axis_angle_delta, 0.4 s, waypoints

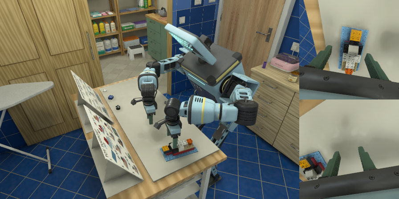R 562 77 969, -1 0 -100, -24 -97 0, 44. L 540 282 975, 1 0 -100, -24 -97 0, 79. Base. Camera 953 909 1764, -35 -74 -58, -89 46 -5

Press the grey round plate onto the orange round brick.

right position: 0.0 0.1 0.0; rotation: -0.96 0.29 0.04 0.1
left position: 0.0 0.1 -0.1; rotation: -0.99 0.09 0.05 0.1
base: -0.5 -3.3 -1.1
